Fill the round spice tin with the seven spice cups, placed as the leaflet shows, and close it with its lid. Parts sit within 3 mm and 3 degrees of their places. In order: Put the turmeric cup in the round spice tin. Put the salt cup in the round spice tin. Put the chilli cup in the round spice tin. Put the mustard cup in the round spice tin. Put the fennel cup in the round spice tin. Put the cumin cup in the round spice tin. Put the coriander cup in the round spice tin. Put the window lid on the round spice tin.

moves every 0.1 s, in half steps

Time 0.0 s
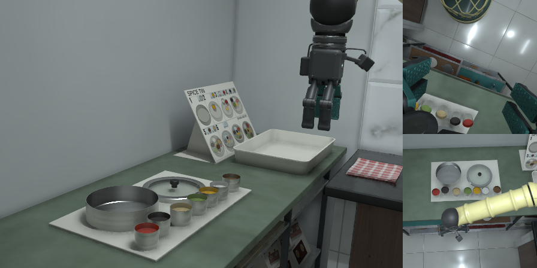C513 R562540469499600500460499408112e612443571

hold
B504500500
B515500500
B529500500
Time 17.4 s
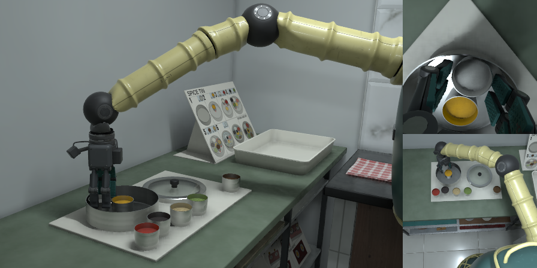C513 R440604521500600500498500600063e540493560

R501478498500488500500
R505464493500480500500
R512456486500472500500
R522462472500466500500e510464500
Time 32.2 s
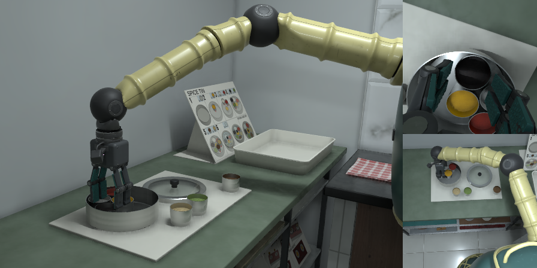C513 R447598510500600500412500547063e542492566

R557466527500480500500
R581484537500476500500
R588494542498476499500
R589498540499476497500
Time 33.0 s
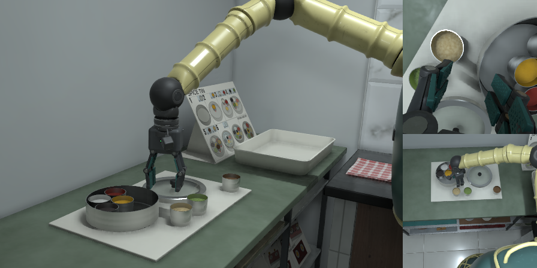C513 R482594526499600500401499513063e559473594

R587502539499474497500
R578506535499478497500
R559512527501484498500
R537512516501490498500
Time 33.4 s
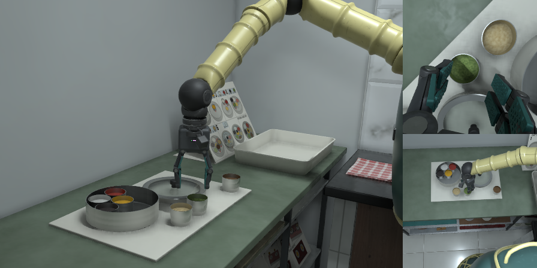C513 R499596534499600500400499497063e568470604

R517506504
hold
hold
R500500500
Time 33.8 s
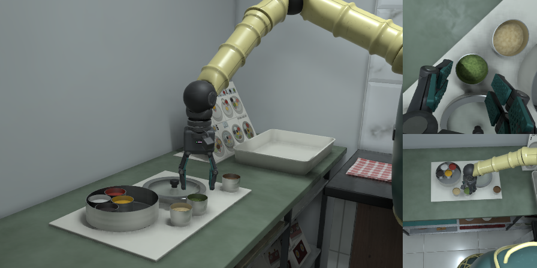C513 R501596534500600500400500495063e568470605

R500510500500498500504
R501528498
R499536497
R499530497
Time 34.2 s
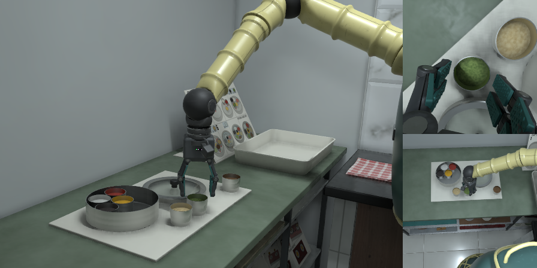C513 R501601534500600500400500494067e567473605

R501520498
hold
hold
hold
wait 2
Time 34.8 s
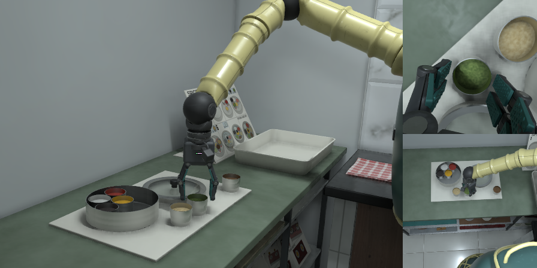C513 R501604534500600500400500494067e566474605

R500500500500500500483
hold
hold
hold
R500496500
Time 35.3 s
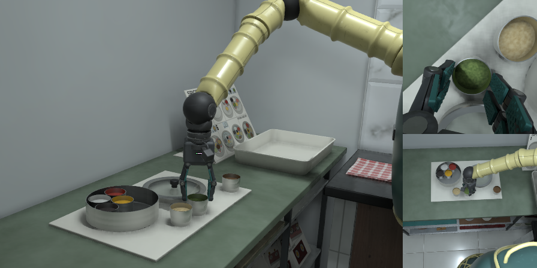C513 R501604534500600500400500494057e566474605

R500472500500496500500
R497444498500490500504e518470505
R479428488500484500500e512470496
R458428473500478500500e499482484
